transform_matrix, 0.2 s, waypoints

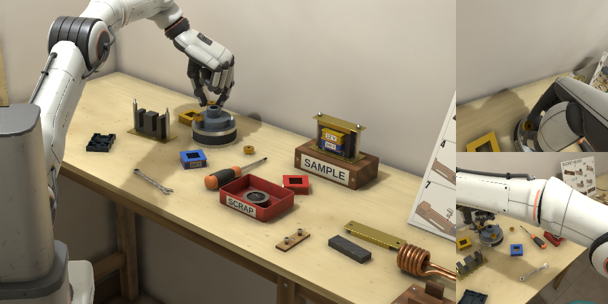R 714 -377 87, 2 0 -100, -27 -96 -1, 8, tips 21 45 177, 22 86 178, 10 62 92, -14 59 81, -31 59 74. Base. Camera -1066 -263 799, 90 -8 -43, -8 -100 1
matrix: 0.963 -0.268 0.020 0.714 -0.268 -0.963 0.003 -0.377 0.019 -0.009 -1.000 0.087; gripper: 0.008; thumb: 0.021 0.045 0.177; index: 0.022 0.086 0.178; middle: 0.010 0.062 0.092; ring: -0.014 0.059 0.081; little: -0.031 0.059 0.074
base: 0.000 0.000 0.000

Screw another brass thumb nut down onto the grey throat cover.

matrix: 0.904 -0.427 0.012 0.713 -0.427 -0.904 -0.002 -0.377 0.011 -0.003 -1.000 0.086; gripper: 0.000; thumb: 0.023 0.058 0.173; index: 0.024 0.075 0.175; middle: 0.009 0.062 0.090; ring: -0.015 0.060 0.080; little: -0.030 0.059 0.073
